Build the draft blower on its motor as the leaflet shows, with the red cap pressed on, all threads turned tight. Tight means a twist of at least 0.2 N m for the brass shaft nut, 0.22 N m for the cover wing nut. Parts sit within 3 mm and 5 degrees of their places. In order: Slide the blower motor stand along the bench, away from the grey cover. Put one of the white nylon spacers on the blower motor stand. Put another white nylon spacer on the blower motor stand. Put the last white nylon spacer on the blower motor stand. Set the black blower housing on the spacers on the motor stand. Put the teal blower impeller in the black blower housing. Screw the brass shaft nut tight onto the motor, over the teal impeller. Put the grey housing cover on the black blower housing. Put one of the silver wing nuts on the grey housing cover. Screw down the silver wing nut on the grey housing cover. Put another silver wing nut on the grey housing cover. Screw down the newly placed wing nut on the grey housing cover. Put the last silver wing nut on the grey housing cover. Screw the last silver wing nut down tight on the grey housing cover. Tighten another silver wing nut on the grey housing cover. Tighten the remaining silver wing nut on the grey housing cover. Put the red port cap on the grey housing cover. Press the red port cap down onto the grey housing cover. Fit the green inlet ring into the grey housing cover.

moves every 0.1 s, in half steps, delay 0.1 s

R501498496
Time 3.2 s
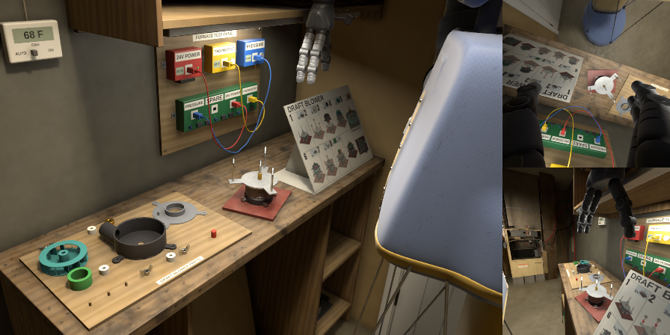C525 R550564551500600500456500410152t500408677i515590678m485590678e651440591

B499503499
B498509496
B496519493
B494529489
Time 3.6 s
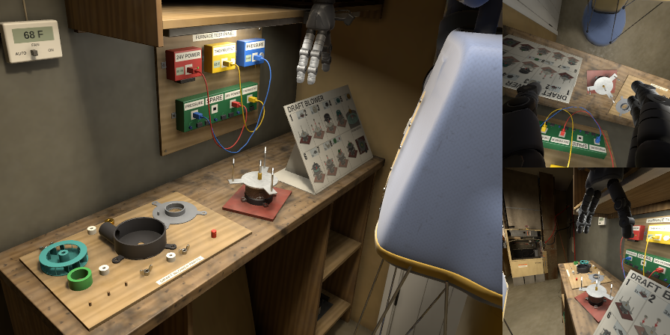C525 R550564550500600499455500410152t500408677i515590678m485590678e651440590

B492537486
B491545483
B490552481
B488558478
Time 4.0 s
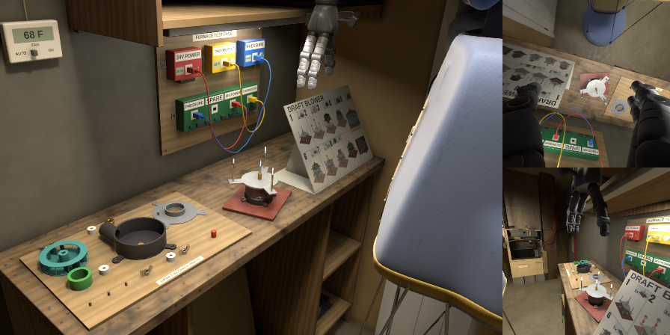C525 R549564535500600500452500413152t500408677i515590678m485590678e652440573

B487562476
B487566475
B487567475
B487568474
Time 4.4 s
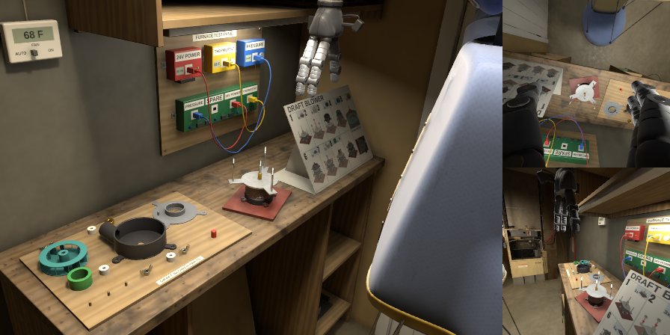C525 R548564513500600500445500416152t500408677i515590678m485590678e653440545

B487566475
B487564476
B488560478
B489555479
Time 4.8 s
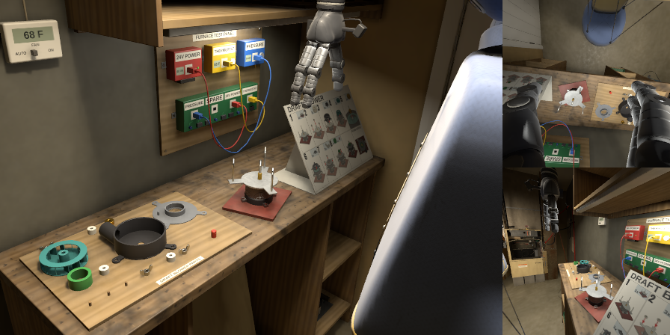C525 R544564491500600500439500421152t500408677i515590678m485590678e651440515

B490548482
B492540485
B494531488
B495523491
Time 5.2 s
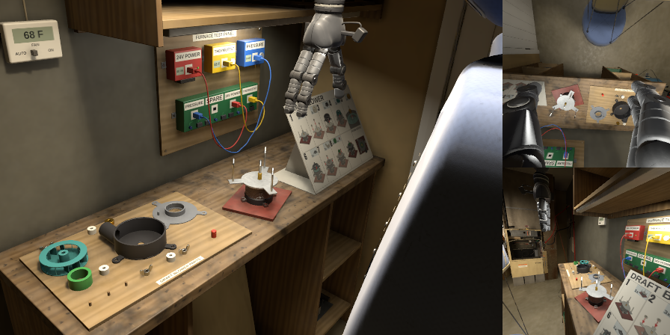C525 R541564476500600500435500424152t500408677i515590678m485590678e649440493

R502498499 B497514495
hold
hold
hold
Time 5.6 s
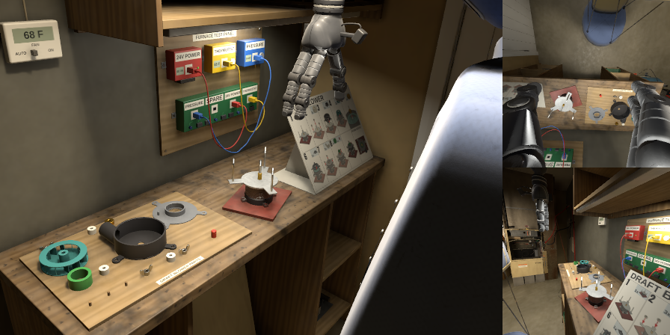C525 R540564473500600500434500425152t500408677i515590678m485590678e648440486

hold
hold
hold
hold
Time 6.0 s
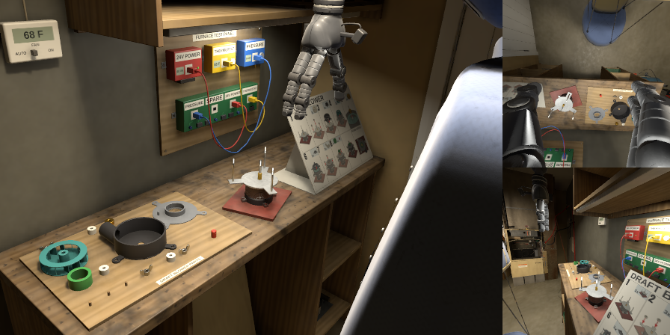C525 R540564473500600500434500425152t500408677i515590678m485590678e648440486

hold
R501498497
hold
hold
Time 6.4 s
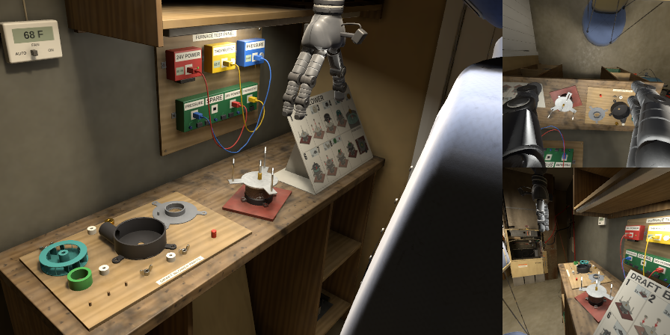C525 R540564473500600500434500425152t500408677i515590678m485590678e648440486

R502496499
R503494501
R504494502501502502500
R505494504
R507492503499502503500
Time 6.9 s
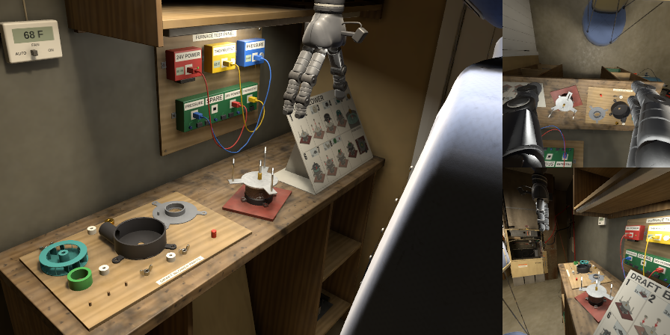C525 R540563474500600500434500425152t500408677i515590678m485590678e649440486

R508490505499502503500e525508499
R509490506500504504500e526506496
R507490507e527506498
R511490510499502503500e526510501
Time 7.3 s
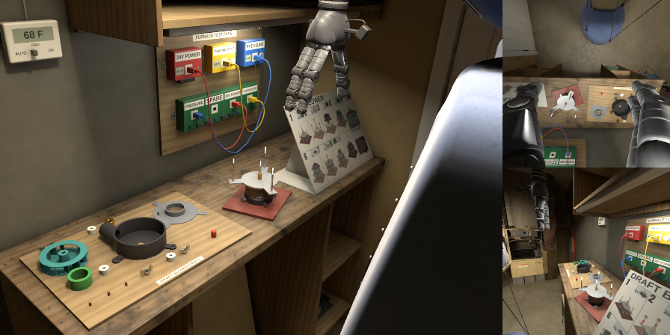C525 R542562476497600500432498426152t500408677i515590678m485590678e654441485

R512488512500504504500
R512486512500504504500
R513488513500504504500
R513488513500504504500e536512497
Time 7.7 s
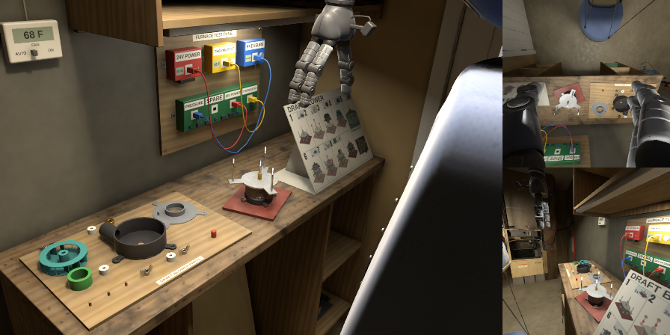C525 R544560479494600499431495428152t500408677i515590678m485590678e660444485

R516486514500504504500e540512492
R517486513500504504500e542516496
R518486515500504507500e546522498
R519486516500506507500e547522500
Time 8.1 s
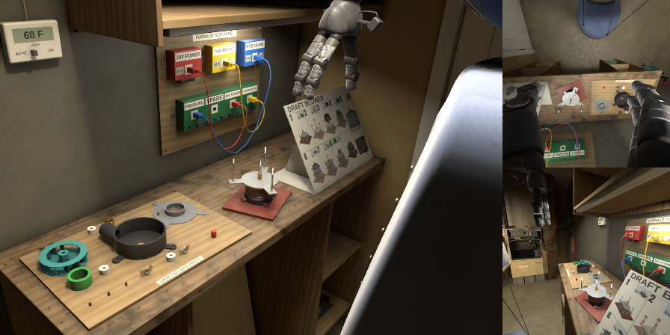C525 R547557483490600499429492430152t500408677i515590678m485590678e667446484

R519486516499506505500e546522498
R519486516499504505500e546526498
R519486516500504507500e548528499
R521486515500504507500e551530499
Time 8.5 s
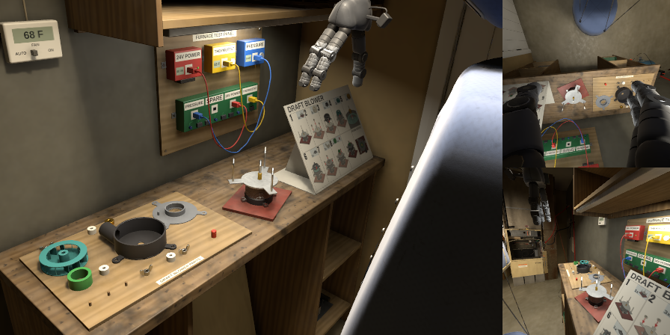C525 R551555487485599498427488433152t500408677i515590678m485590678e677451483

R523490514498504508500e549532500
R524490516498504508500e551534499
R524488516498504508500e551536499
R523490514498504508500e549540500
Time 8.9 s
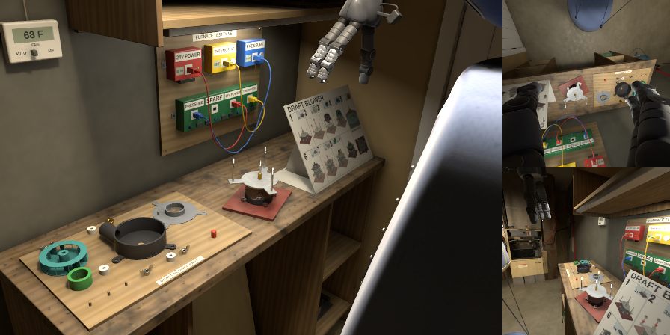C525 R556553491479598497426482435152t500408677i515590678m485590678e688457483

R523492514498504508500e549542503
R523492514498504508500e550544502
R523494514496504509500e549546503
R522496513496504509500e549550503
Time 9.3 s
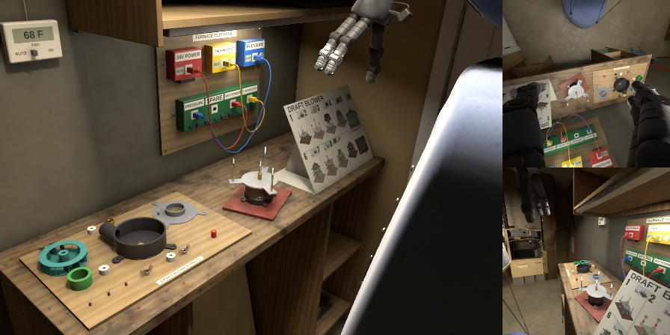C525 R561551495472596495426475438152t500408677i515590678m485590678e698466483

R522496513496502509500e548552506
R521498511496502509500e546554507
R521500511496502509500e545556508
R520502509496500509500e543560509
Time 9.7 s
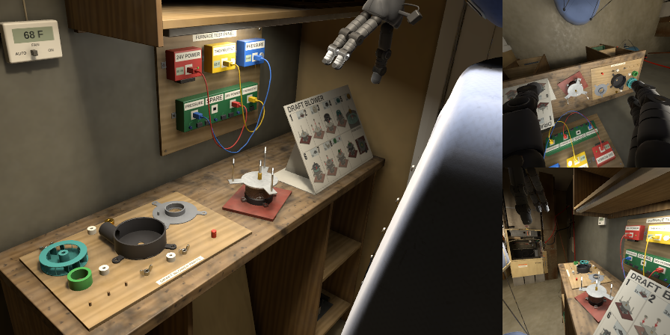C525 R565551499465593492427467441152t500408677i515590678m485590678e708476484

R517500508496500509500e538560509
R514502508496500509500e537560510
R513504506495498510500e535562511
R512506504495498510500e532564513
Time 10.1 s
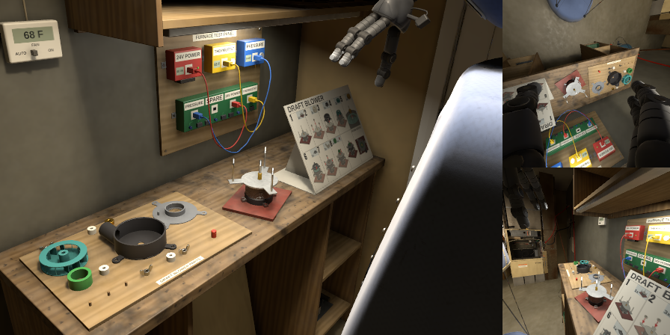C525 R569552501458590489430459442152t500408677i515590678m485590678e716488487

R510506505496498509500e528564516
R508508505496498509500e524564516
R504508502494496509500e521564520
R503508501494494509500e518566522
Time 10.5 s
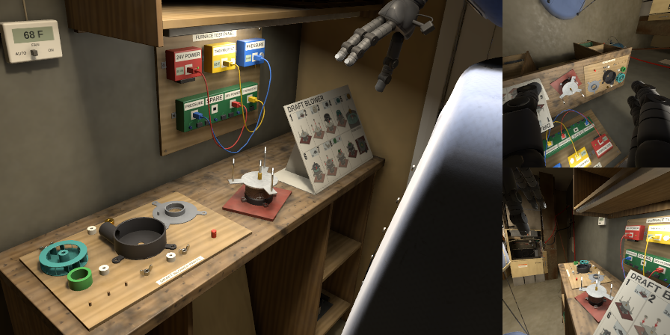C525 R571554503451586484434452442152t500408677i515590678m485590678e722501490

R500508500496494509500e515566521
R497510499496494509500e514566522
R496510498495494508500e509560523
R492510495495494508500e505558523
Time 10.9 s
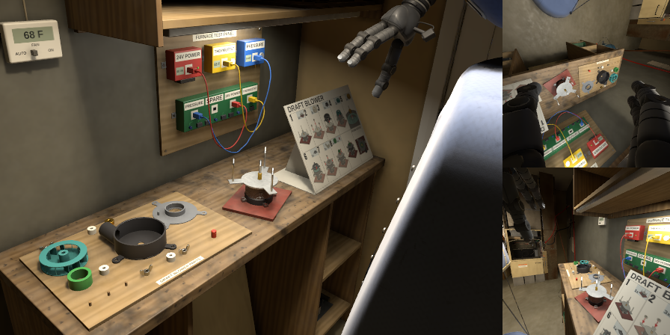C525 R571556504445581478441445442152t500408677i515590678m485590678e725515496

R490510495496492509500e502560522
R489510493496492509500e499558522
R486508492497490507500e496552528
R485508491497490507500e491548527
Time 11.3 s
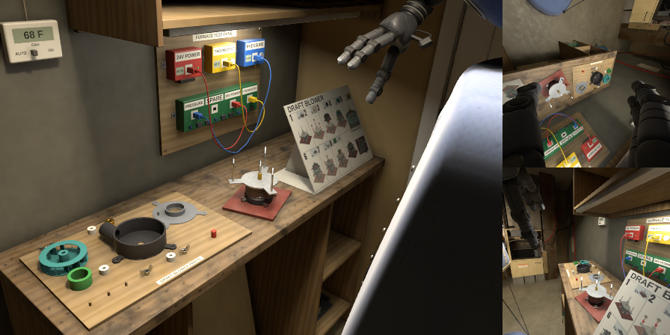C525 R569559503442576472448439441152t500408677i515590678m485590678e724529502

R482508490497490507500e491546524
R481508488497490507500e489542523
R480506486499488505500e486538527
R477506486500488507500e484536524
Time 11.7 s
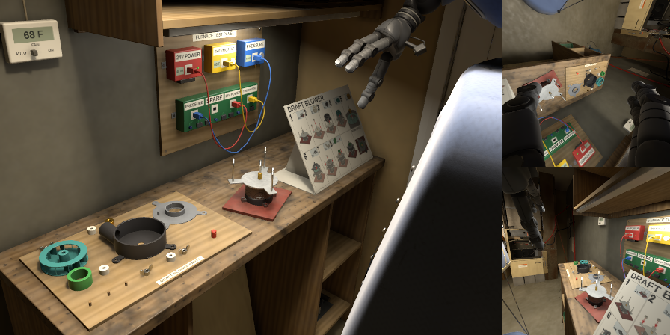C525 R566561501440572466456435439152t500408677i515590678m485590678e720540510

R477506486499488505500e481530523
R478504483499488505500e482526520
R477504481500488504500e481524523
R474502481500488504500e473522526
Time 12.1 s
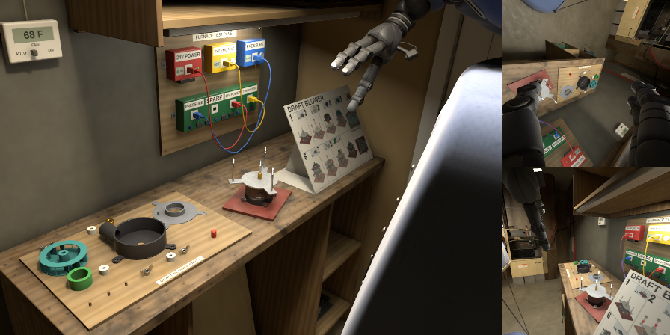C525 R561563499440569460465432436152t500408677i515590678m485590678e715548518

R474502481500486504500e475518525
R474502481502486503500e474514527
R476502480502486503500e472512524
R475500478502488503500e472510524
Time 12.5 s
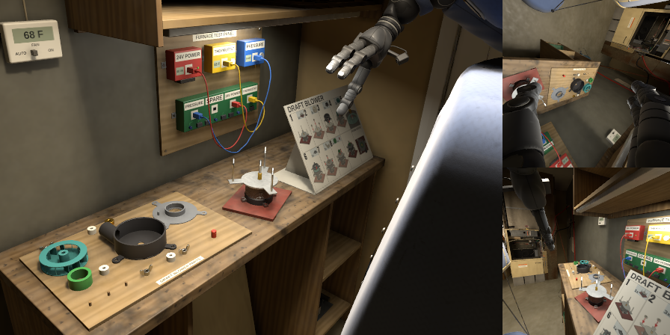C525 R556564495443568454473432432152t500408677i515590678m485590678e707553526

R477502477503488501500e471508522
R477500477504486502500
R477498477504486502500
R477498477503488501500e472498519
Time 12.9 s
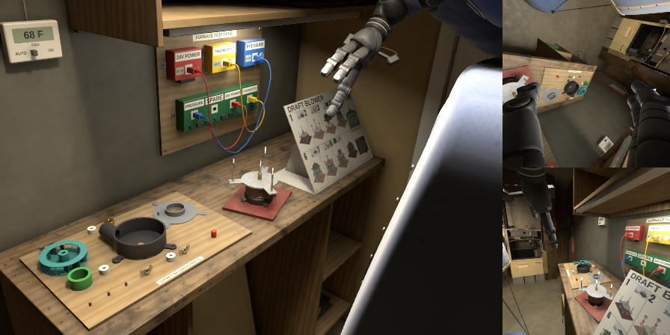C525 R550564491446568450482433428152t500408677i515590678m485590678e698554533

R478498479504488500500
R477498474505486501500
R477498474505486501500e467492518
R480498479504488500500e474486516
